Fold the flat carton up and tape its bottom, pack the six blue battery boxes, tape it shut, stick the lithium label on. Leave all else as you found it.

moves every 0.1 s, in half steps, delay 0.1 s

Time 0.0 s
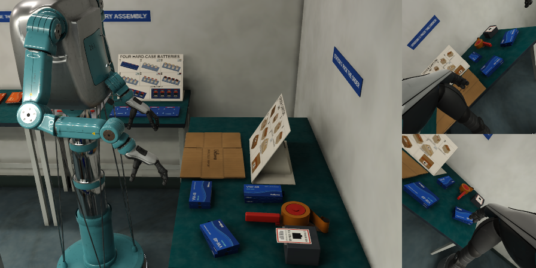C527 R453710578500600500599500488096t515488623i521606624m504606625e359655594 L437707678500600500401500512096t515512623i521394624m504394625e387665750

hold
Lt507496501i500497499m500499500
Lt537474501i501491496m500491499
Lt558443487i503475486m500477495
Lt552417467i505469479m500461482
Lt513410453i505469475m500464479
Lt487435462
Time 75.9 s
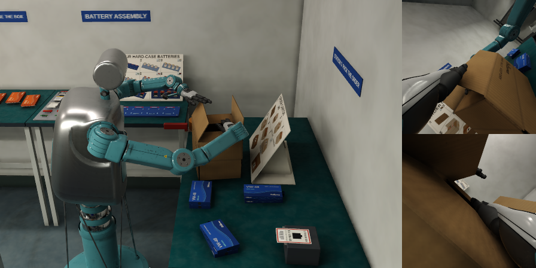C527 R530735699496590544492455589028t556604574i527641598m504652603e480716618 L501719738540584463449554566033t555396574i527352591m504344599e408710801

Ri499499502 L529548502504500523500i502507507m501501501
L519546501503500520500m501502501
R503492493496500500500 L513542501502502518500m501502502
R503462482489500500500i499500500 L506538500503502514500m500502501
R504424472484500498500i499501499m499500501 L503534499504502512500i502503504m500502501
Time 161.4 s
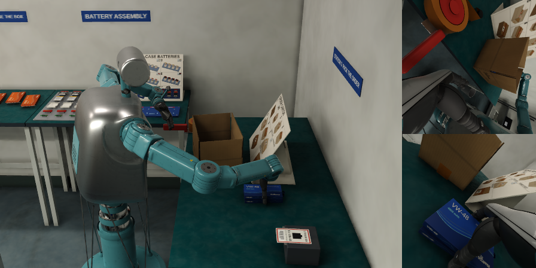C527 R565765633500600500507500600096t515490624i521602625m504600626e504708578 L457733763504480402455412517096t515512623i521394624m504393625e379689803

hold
hold
hold
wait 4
R501466498
R498430499
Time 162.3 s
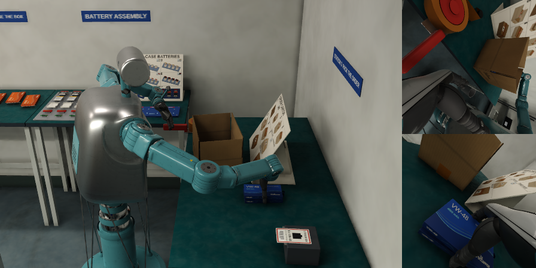C527 R565763633500600500508500600088t515494625i522602625m504593627e504708577 L457734763504480402455412517096t515512623i521394624m504393625e379689803

R487404501
R474400501500498500500
R463396501500496500500
R457396501499494502500
R454396502499494502500e491460479
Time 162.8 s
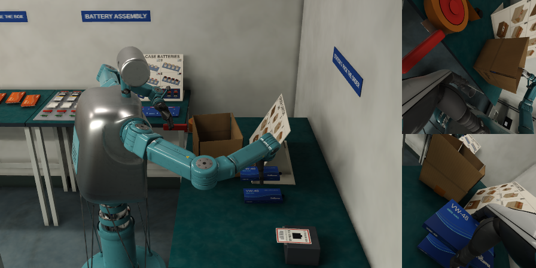C527 R558736633500600499505501600088t514494625i522602625m504593627e501699571 L457733762504480402455412517096t515512623i521394624m504393625e379689803

R454396504499496502500e491460484
R454398504497496501500e493464489
R452398508497496501500t503533502
R449404521499494502500
R448412542500494500500
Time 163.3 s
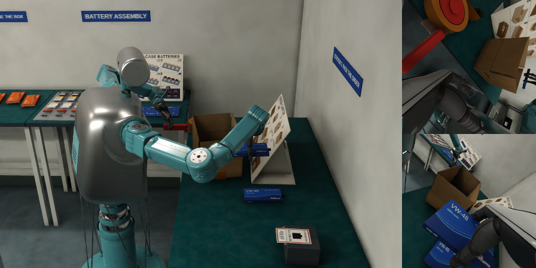C527 R545709635500600498501502600087t514495625i522601626m504592627e500689569 L457733762504480402455412517096t515512623i521394624m504393625e379689803

R447434566500496500500
R449456583497496501500
R455482596497494501500e531484548
R460500605t504532502e533488555
R464512606500496500500e534496562
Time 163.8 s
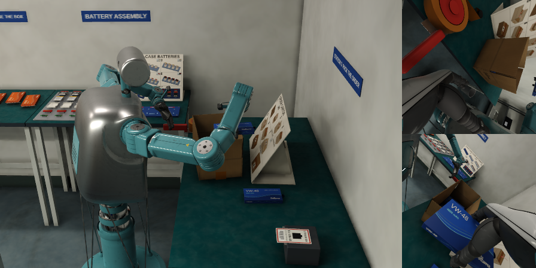C527 R533700657500600496497504600087t515495625i522601626m504592627e508685580 L457733763504480402455412517096t515512623i521394624m504393625e379689803

R466518607500494500500e532496568
R468518608
R466518607500496500500
R466520607500494500500
R468520608
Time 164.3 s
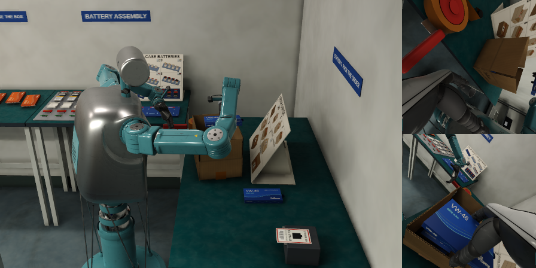C527 R524705686500600495492505600086t516495625i522601626m504592627e515684600 L457734762504480402455412517096t515512623i521394624m504393625e379689803

R468518601500496500500
R471516592500496500500e507494578
R481510561
R491506529
hold
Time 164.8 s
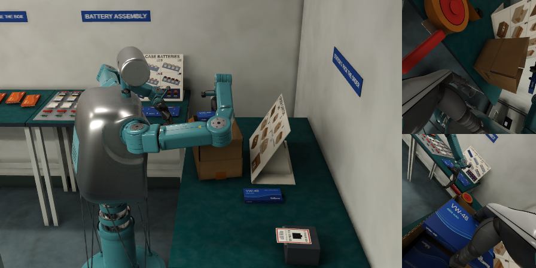C527 R518708705500600494490506599086t516495625i522601626m504592627e517683617 L457734763504480402455412517096t515512623i521394624m504393625e379689803

hold
R500500500
hold
hold
R498540499
R496580499500498500500
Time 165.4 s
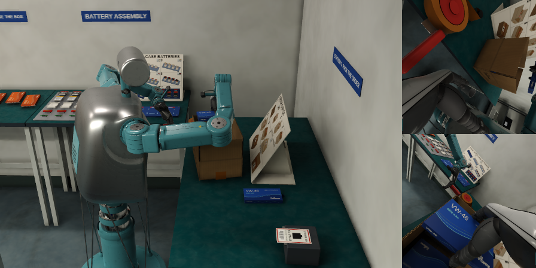C527 R517711705501600495490505599086t516495625i522601626m504592627e517685617 L457733763504480402455412517096t515512623i521394624m504393625e379689803

R498598499
R500592500
R500592500e498542489
R500592500
R498592499
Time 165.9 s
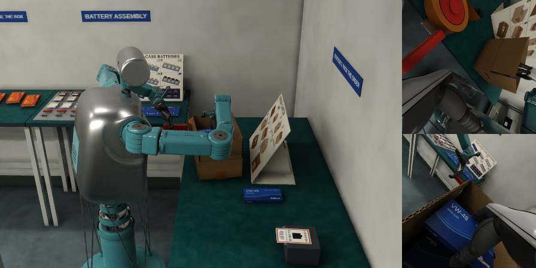C527 R517736705501600495489505599086t516495625i522601626m504592627e517698614 L457734762504480402455412517096t515512623i521394624m504393625e379689803

R498586499t502531502i498476503
R500572500
R502556501
R500532500
hold
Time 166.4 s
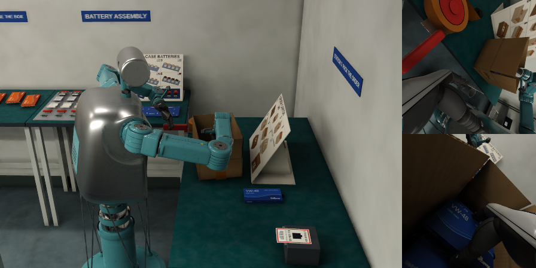C527 R517753705500600495489505599086t516495625i521601626m504592627e515707613 L457733763504480402455412517096t515512623i521394624m504393625e379689803

hold
hold
R500466500
R500430500e507460503
R500406500e509446504
R500398500
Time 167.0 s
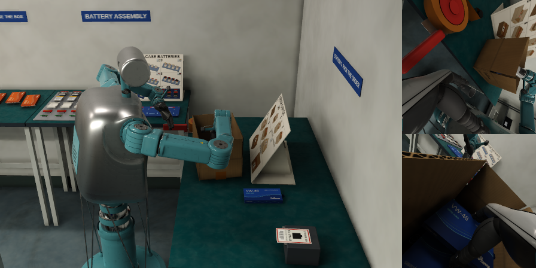C527 R517744705501600495489505599086t516495625i521601626m504592627e517700613 L457733763504480402455412517096t515512623i521394624m504393625e379689803

R500394500
R500392500
R500392500
R503398493t501531502
R514426463500502500500e498460478
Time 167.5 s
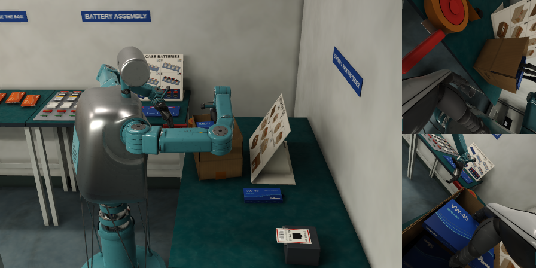C527 R517716705501600495489505599086t516495625i521601626m504592627e517687616 L457733762504480402455412517096t515512623i521394624m504393625e379689803

R527456429500504500500e495480440
R538480405502504501500e491498417
R542490394502504501500
R542494390502504501500
R542494390500504500500
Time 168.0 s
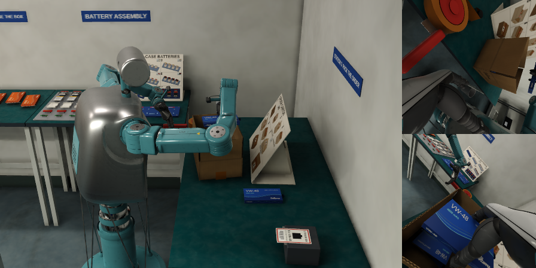C527 R526707684501600497492503600086t515495624i521600626m504592627e514686595 L457734763504480402455412517096t515512623i521394624m504393625e379689803

R544498390499504502500
R546502391499504502500
R550516397500504500500e467508434
R554530403500504500500e468510443
R559548413502504501500
